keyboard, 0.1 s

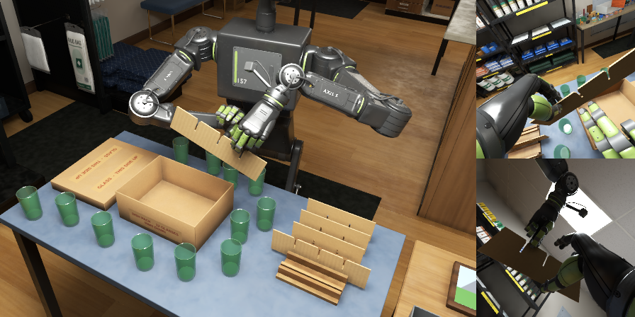R -16 657 1002, -37 1 -93, 34 -93 -15, 92, tips 15 -6 124, 24 100 126, 6 101 125, -10 40 66, -21 39 60. L 22 643 923, -35 93 10, 43 7 90, 0, tips 15 -39 124, 23 -53 125, 6 -52 125, -10 -43 56, -22 -41 51. Base. Camera 981, 2 60 80, 100 -3 0

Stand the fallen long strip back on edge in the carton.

R> d3 w8 x1
